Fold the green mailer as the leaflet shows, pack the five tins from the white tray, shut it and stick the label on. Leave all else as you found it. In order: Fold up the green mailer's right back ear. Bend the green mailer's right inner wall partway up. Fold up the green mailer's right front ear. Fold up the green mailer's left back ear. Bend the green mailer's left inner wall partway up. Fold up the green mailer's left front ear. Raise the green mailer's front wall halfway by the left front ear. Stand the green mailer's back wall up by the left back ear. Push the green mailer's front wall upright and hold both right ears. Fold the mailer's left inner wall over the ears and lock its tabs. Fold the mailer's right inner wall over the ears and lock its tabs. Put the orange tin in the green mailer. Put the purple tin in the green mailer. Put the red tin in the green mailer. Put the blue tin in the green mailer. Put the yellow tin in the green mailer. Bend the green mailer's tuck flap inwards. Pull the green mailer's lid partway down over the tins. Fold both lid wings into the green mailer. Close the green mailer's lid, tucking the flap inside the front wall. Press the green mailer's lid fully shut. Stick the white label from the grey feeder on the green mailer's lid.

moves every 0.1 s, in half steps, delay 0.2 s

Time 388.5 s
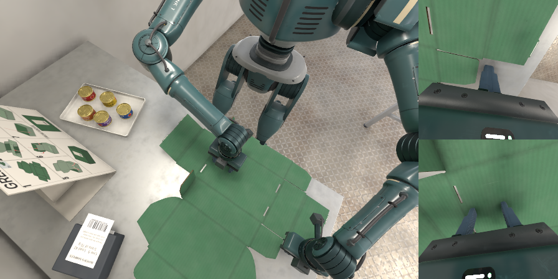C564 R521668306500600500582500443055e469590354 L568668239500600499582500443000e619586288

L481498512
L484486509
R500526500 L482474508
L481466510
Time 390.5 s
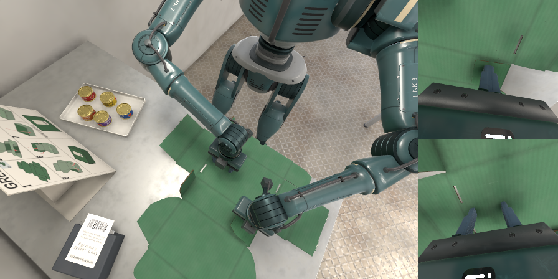C564 R521668305500600500582500443055e468590354 L537665262500600500582500443000e604587287

L547462539e569474495
L570480534e580476499
L586496517
L595506497
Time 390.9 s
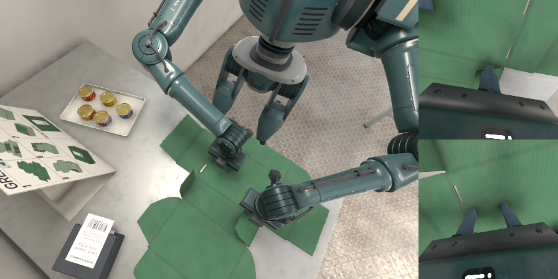C564 R521668305500600500582500443055e468590354 L544657268500600499582500443000e617581286

L595510478
L594508466
L593506459
L592506455
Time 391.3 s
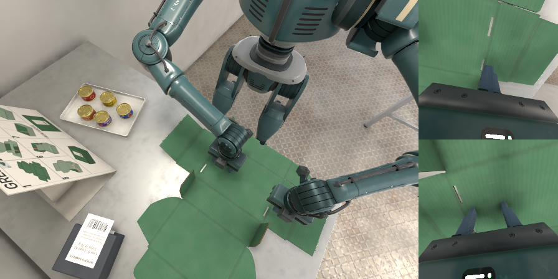C564 R521668305500600500582500443055e468590354 L562657267500600499582500443000e631580289

L591506453e547480519
L590504455
L590504455
L581510461
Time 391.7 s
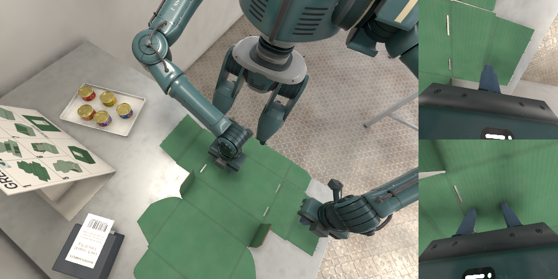C564 R521668305500600500582500443055e468590354 L585658257500600500582500443000e646576295

L565514465
L540526478
L519538490
L503542495
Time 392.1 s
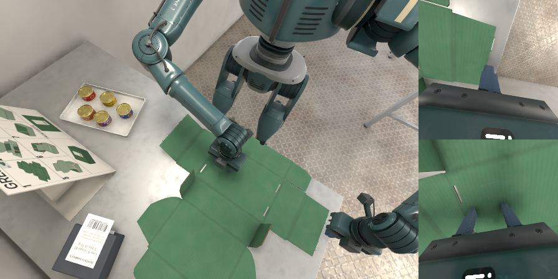C564 R521668305500600500582500443055e468590354 L600660250500600500582500443000e651575297

L501540496
L498526498
hold
hold
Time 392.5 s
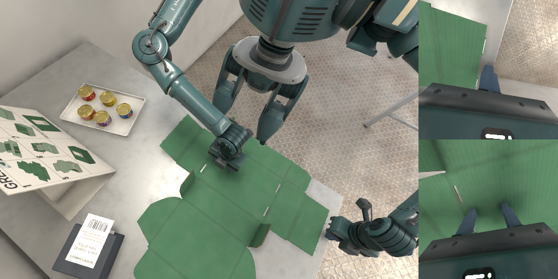C564 R521668305500600500582500443055e468590354 L603668249500600500582500443000e649578297

L492504500
L485502503
L480502506
L482502508
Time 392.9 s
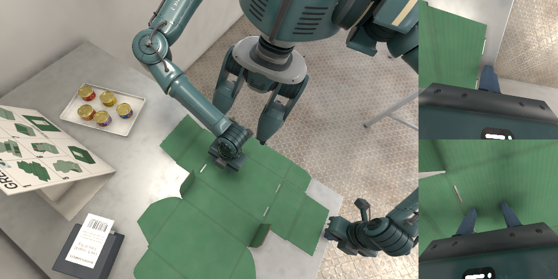C564 R521668305500600500582500443055e469590354 L602668249500600500582500443000e649579297

L484502509
L481500510
L481486510
L481474512
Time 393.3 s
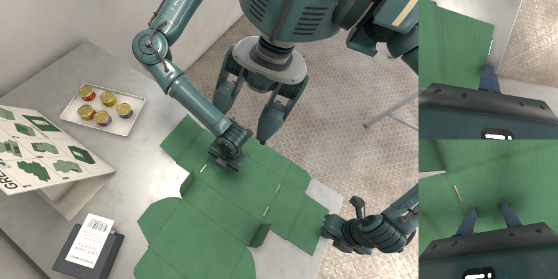C564 R521668305500600500582501443055e468590354 L600668250501600499582499443000e648579297

L479466514
L477464513
L474464517
L471464518e504482499
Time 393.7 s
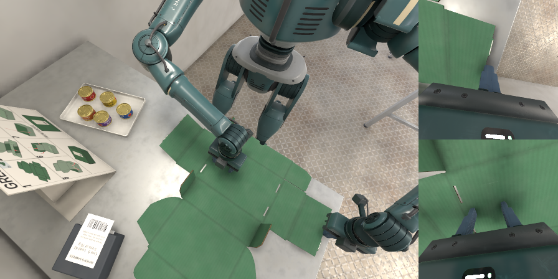C564 R521668305500600500582501443055e468590354 L599662250502600498582498443000e650577297

L466464523
L462468524
L455476529
L450484532
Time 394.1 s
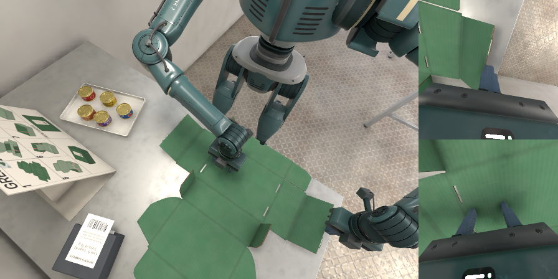C564 R521668305500600500582500443055e468590354 L595653253501600498582498443000e651573297

L450498532
L461510526
L495512513
L531504501
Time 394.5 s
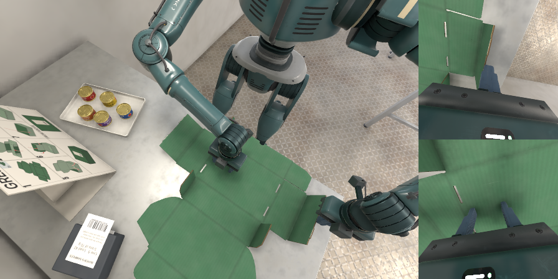C564 R521668305500600500582500443055e469590354 L586648259500600499582499443000e649573296

L563500504
L576500517
L565500547
L547504576
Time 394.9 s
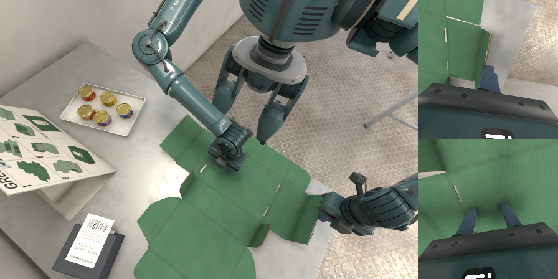C564 R521668305500600500582500443055e468590354 L594649262500600500582500443000e657571301

L526518584
L508534574
L489552549
L479560522
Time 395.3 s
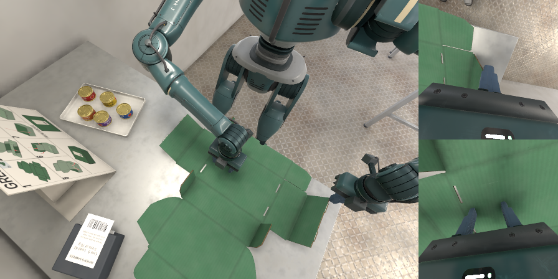C564 R521668305500600500582500443055e468590354 L603651278500600499582500443000e666569310

L482556506e476518478
L492548500e481512483
L497544497
L499540496
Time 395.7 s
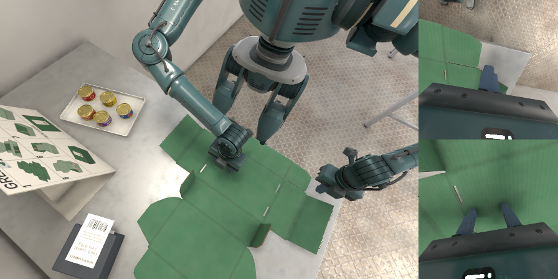C564 R521668305500600500582500443055e468590354 L600661283500600500582500443000e663572307

L499524496
hold
hold
L493504505
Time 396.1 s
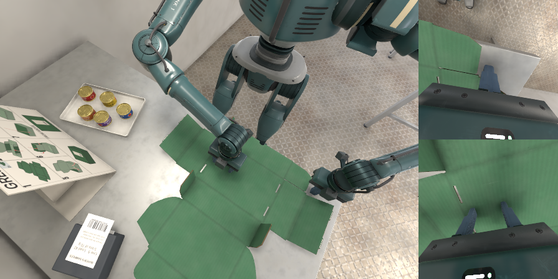C564 R521668305500600500582500443055e469590354 L599668283500600500582500443000e661575305

L485502511
L478502516
L479498514
L484486509
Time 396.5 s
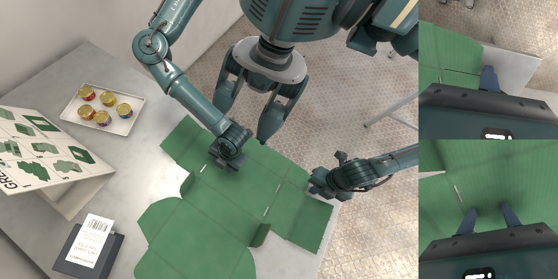C564 R521668305500600500582500443055e469590354 L598668285500600500582500443000e660575305

L484472509
L482464506
L480462508
L475460513
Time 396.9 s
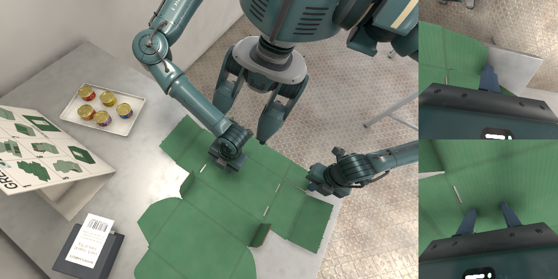C564 R521668305500600500582501443055e469590354 L596664286501600499582498443000e660574305

L470460516
L465462521
L460468524
L450478530
